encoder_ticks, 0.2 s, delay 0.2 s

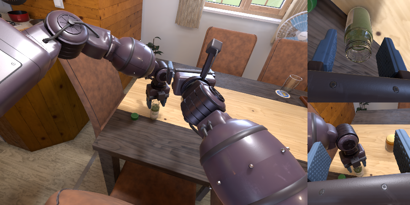R joints 112 21 -65 83 -156 27 -121, 721 297 365, 49 87 -9, 87 -49 0, 94. L joints -63 143 61 67 120 -61 90, 744 459 92, 0 0 -100, 99 -17 0, 60. Torso joints 126. Camera 414 0 587, 43 62 -66, 87 -49 10
3318,2291,1314,2990,271,2357,670,94,1337,3679,2739,2808,3409,1353,3074,60,126

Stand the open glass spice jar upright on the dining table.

3317,2292,1315,2991,270,2358,670,94,1374,3659,2736,2828,3403,1324,3082,94,126
